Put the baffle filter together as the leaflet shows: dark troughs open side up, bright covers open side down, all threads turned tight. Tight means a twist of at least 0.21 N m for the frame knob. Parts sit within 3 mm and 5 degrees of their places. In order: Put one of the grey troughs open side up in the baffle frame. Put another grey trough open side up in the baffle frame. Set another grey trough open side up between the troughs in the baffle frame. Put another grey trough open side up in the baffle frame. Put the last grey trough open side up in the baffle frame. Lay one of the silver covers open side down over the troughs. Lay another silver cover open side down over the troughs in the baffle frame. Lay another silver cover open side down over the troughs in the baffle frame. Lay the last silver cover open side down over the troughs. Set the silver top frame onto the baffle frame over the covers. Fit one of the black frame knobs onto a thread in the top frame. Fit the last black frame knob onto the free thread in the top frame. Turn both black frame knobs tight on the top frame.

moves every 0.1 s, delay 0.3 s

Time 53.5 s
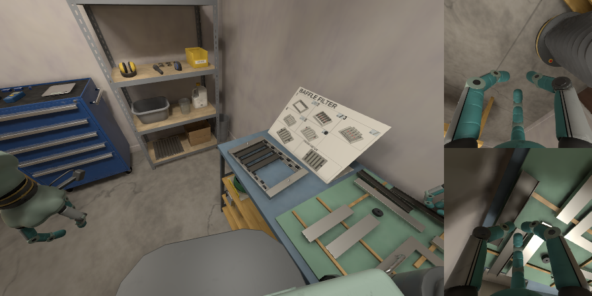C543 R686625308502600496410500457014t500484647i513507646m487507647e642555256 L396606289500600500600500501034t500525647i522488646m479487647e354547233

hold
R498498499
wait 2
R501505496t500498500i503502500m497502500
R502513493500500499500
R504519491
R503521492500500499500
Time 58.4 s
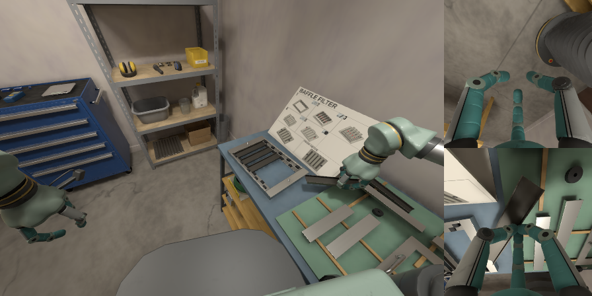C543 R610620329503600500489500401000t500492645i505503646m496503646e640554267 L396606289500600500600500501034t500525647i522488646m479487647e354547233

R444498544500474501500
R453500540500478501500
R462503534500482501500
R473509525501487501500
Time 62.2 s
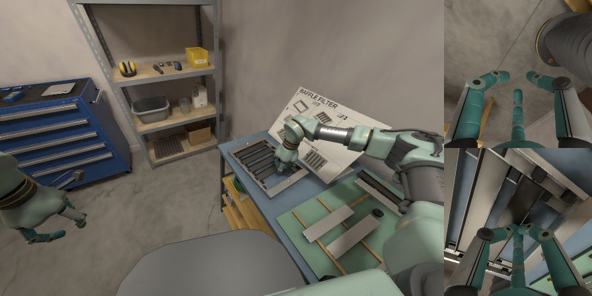C543 R568637361500600501552501414000t500492645i505503646m496503646e614561310 L397606289500600500600500501034t500525647i522488646m479487647e354547232

Rt500522486i473484476m528483475
Rt500508496i490494493m511493493
Rt500499500i501500500m499500500
Rt500498500i501501500m498501500
Rt500497499i502501499m498501499
Rt500497499i503501499m497501499
Rt500497500
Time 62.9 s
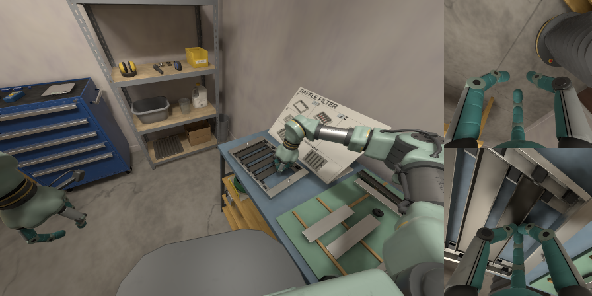C543 R568638361499600500552501414000t500491645i506504646m495504646e614562310 L397606289500600500600500501034t500525647i522488646m479487647e354547232

hold
Rt500498501
R501494499
R501488499
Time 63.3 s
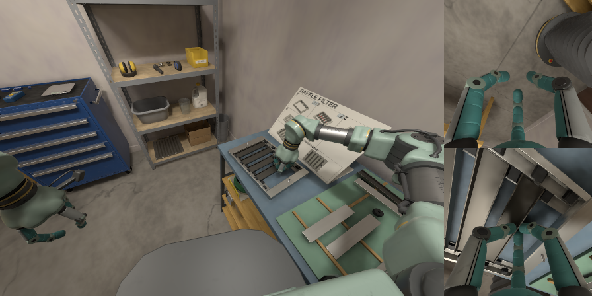C543 R568638361499600500552500414007t500487644i510506646m492506645e614562310 L397606289500600500600500501034t500525647i522488646m479487647e354547232

R502475498500501500500i502501501m497502501
R504464495500503500500t500500501m496502501
R511459488500507500500i502501501
R520462479500513500500t500500501i502501500
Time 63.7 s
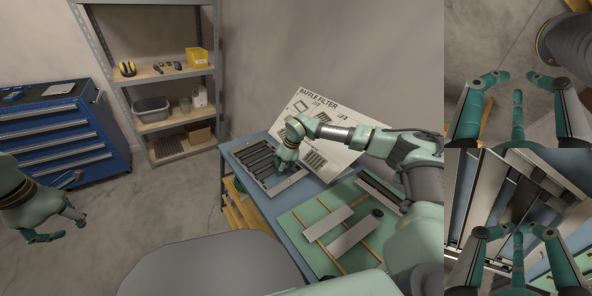C543 R569635361499600500552500414009t500486645i510506646m491506646e615561309 L397606289500600500600500501034t500525647i522488646m479487647e354547232

R534473469500521500500
R546484461500527500500t500499500
R557493457500532500500
R563497457499534500500
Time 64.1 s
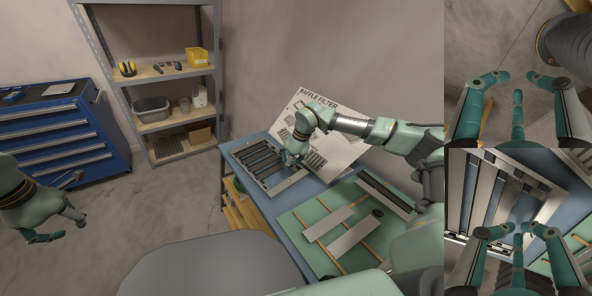C543 R573622356499600500542501409013t500485646i512507646m487508647e619555305 L397606289500600500600500501034t500525647i522488646m479487647e354547232

R568499461499536500500
R570499466499536500500
R572499471500536500500
R573499475500536499500
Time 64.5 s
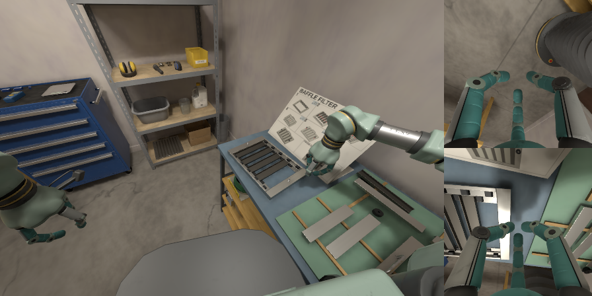C543 R590620344499600501509501400015t500485646i513508646m487508647e633555286 L396606289500600501600500501034t500525647i522488646m479487647e354547232

R575499480499536499500
R576499484499536499500
R576499489500535500500e503501483
R573499493500534500500e501502492
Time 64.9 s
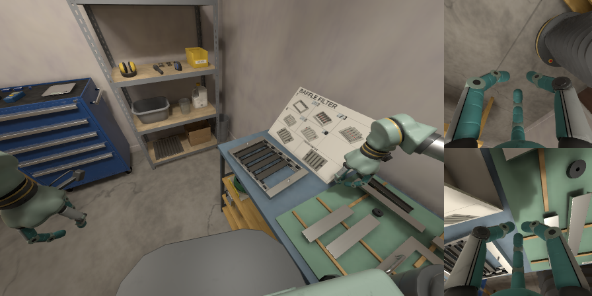C543 R619620332499600501459501409015t500485646i513508646m487508647e640554266 L396606289500600500600500501034t500525647i522488646m479487647e354547233

R566499496500530499500e500502502
R557498498500527499500e499501508
R544499500500521499500
R533500501500516499500
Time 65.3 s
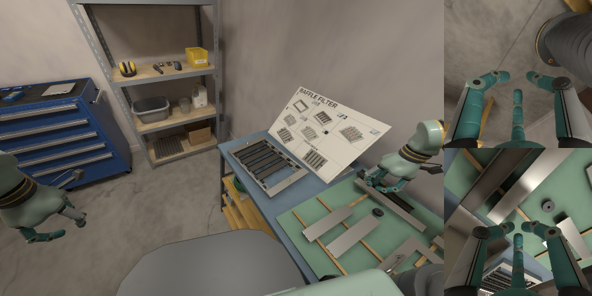C543 R647619328499600500424499435015t500485646i513508646m487508647e642554258 L396606289500600500600500501034t500525647i522488646m479487647e354547233

R520503500500510499500
R512506500
R504507499
R501505499
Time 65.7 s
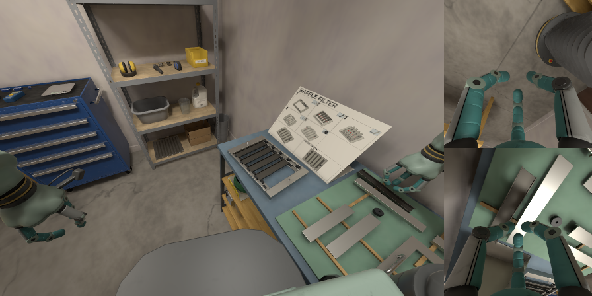C543 R662620328499600500410499456015t500485646i513508646m487508647e641554261 L396606289500600500600500501034t500525647i522488646m479487647e354547233

hold
hold
R499498499500501500500
hold
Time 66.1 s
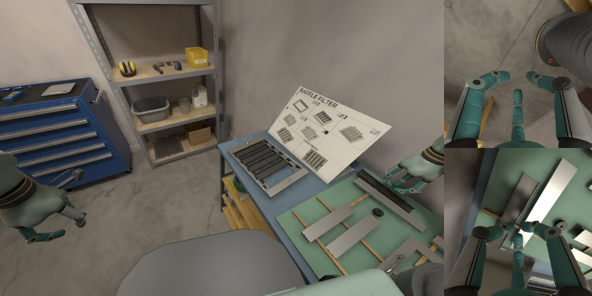C543 R664622328500600500409500459015t500485646i513508646m487508647e641554263 L396606289500600500600500501034t500525647i522488646m479487647e354547233

hold
hold
hold
hold
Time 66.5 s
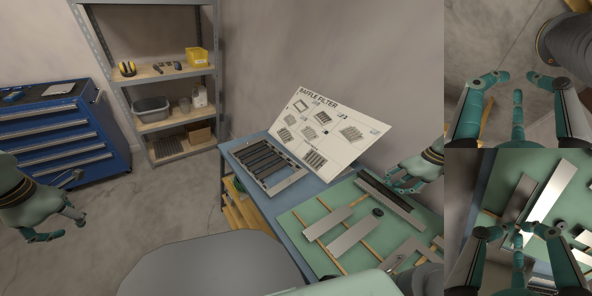C543 R664622328500600500409500459015t500485646i513508646m487508647e641554263 L396606289500600500600500501034t500525647i522488646m479487647e354547233

R498498499
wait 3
R499506499500499500500t500497500i502501500m497501500
R499514499501498500500
R499520500
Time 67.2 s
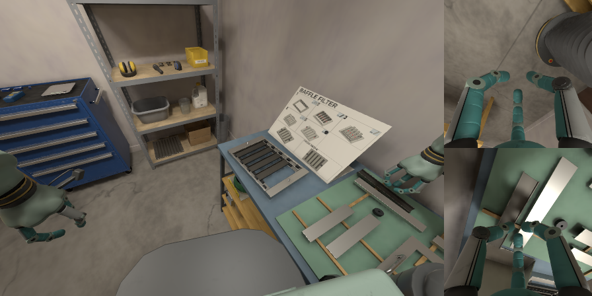C543 R664622329500600500409500459015t500485646i513508646m487508647e641554263 L396606289500600500600500501034t500525647i522488646m479487647e354547233

R499521500500498500500
R499518499500499500500
R500515499
R501508500
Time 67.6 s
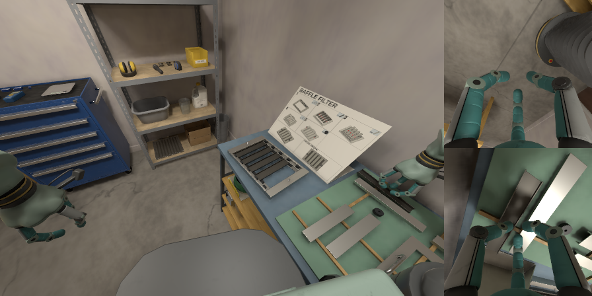C543 R664627329500600500409500458019t500482646i515508646m485509647e641555263 L396606289500600500600500501034t500525647i522488646m479487647e354547233

R502503501
R504499501
R504497501
R502492499
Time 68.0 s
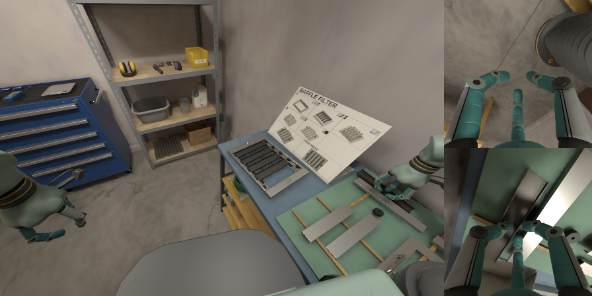C543 R664633329500600500410500457020t500482646i515509646m484509647e640555265 L396606289500600500600500501034t500525647i522488646m479487647e354547233

R500486498501500501500
R499482496503500503500
R498483495505500504500
R498488496
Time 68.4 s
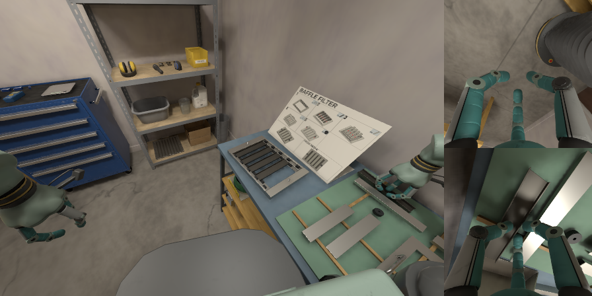C543 R665632329500600500410500457020t500482646i515509646m484509647e640556266 L396606289500600500600500501034t500525647i522488646m479487647e354547233

hold
R499497499
hold
hold
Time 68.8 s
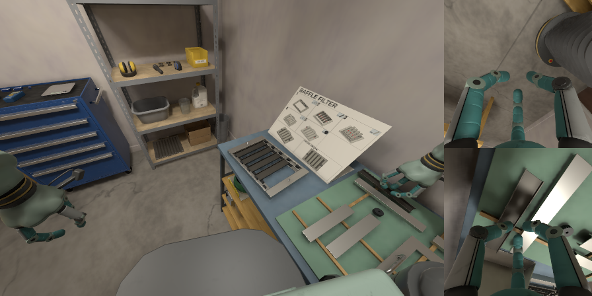C543 R665627329496600505410498457020t500482646i515509646m484509647e641554262 L396606289500600500600500501034t500525647i522488646m479487647e354547233

R499506499501500500500t500503500i498499500m502499500
R498513498t500505498i494497497m507496497
R498519499501501500500t500502500i499499500m502499500
R498518500t500505498i493496497m507496496
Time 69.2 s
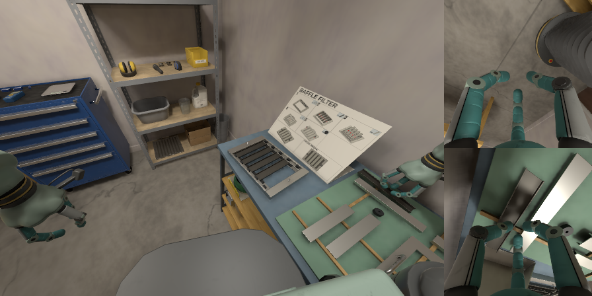C543 R665627329496600505410498457020t500482646i515509646m484509647e641554262 L396606289500600500600500501034t500525647i522488646m479487647e354547233

R499512500t500499501i502501501m498501501
Rt500503499i495497498m505497498
Rt500507497i490494495m510494495
Rt500503499i494497497m507496497
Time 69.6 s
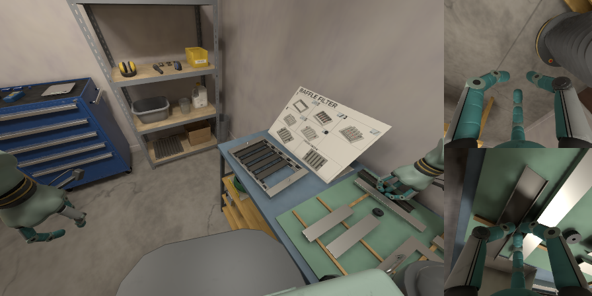C543 R665634329496600506409499458008t500487645i510506645m490506644e641555263 L396606289500600500600500501034t500525647i522488646m479487647e354547233

Ri498498499m503498499
Rt500503499i497498498m504497498
Rt500512494i485491490m515491489
Rt500522486i474485478m526485477
Rt500525483i471483473m529483472
R499498498m529483472
R499494498
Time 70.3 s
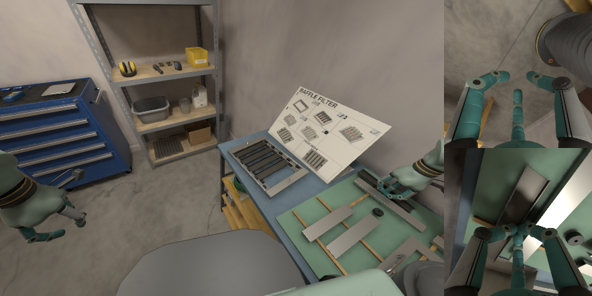C543 R665634329496600506409499458000t500490644i506503643m494503643e641555263 L396606289500600500600500501034t500525647i522488646m479487647e354547233

R499487498
R497474498501501500500
R492463496501503500500
R481462490500509499500
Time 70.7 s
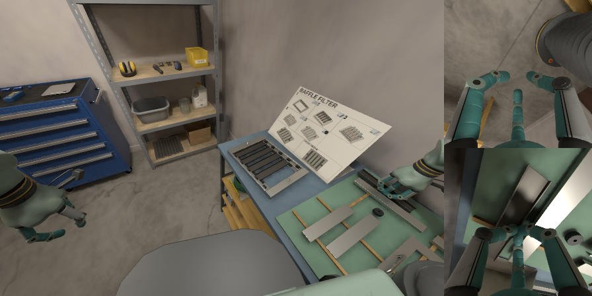C543 R665634329496600506409499458000t500492643i505503642m495503643e641555263 L396606289500600500600500501034t500525647i522488646m479487647e354547233

R469468484499516499500
R452479479499524500500
R439489475499529500500e503499470
R428496475498534500500e502501476
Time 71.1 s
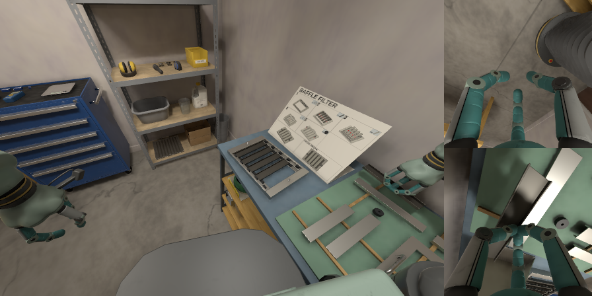C543 R660623327497600506407499464000t500492643i505503642m495503643e642553258 L396606289500600500600500501034t500525647i522488646m479487647e354547233

R423498477498536500500e501504487
R420498483498537501500e501504503
R419499489498537501500e500504517
R419499498498537502500e498504536
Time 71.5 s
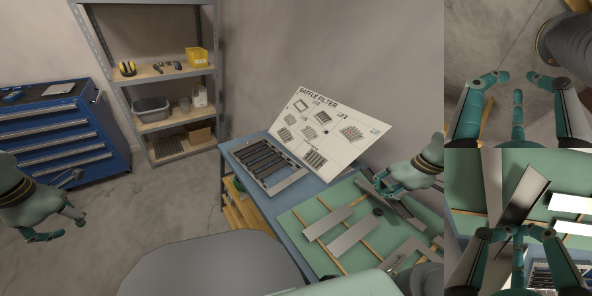C543 R642619320499600506400500494000t500492643i505503642m495503643e643552247 L396605289500600500600500501034t500525647i522488646m479487647e354547233

R420499506498537502500
R422499517498537502500
R425499526498535502500
R430498537499530501500
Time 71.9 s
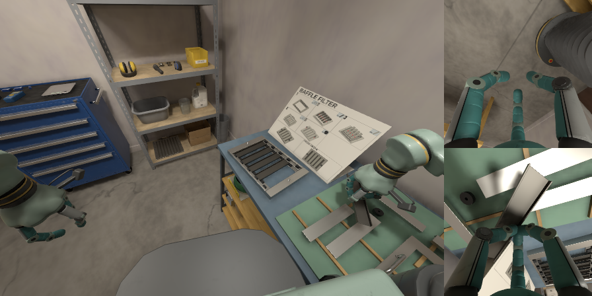C543 R610619316501600503410500544000t500492643i505503642m495503643e643553251 L396606289500600500600500501034t500525647i522488646m479487647e354547233

R436498545499525501500e467501581
R444498551500519501500t500519487i474485476m527485475e462503573
R452498553500513501500e460507564
R462500549500508501500t500491504i503503504m497503504e462511552
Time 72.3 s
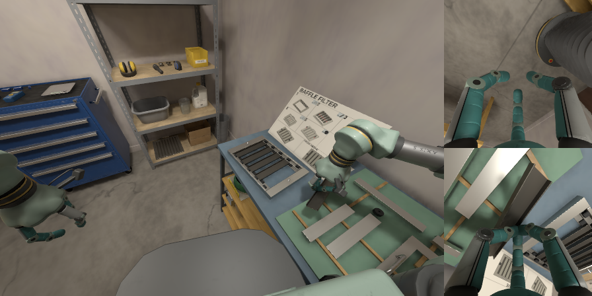C543 R587619324501600501432500573000t500495642i505502642m495502642e637555276 L396606289500600500600500501034t500525647i522488646m479487647e354547233

R471503543i502502504m498502504
R481510532t500493503i501501503m500501503
R488517522i498499501m503499501
R494521512i496498500m504498500
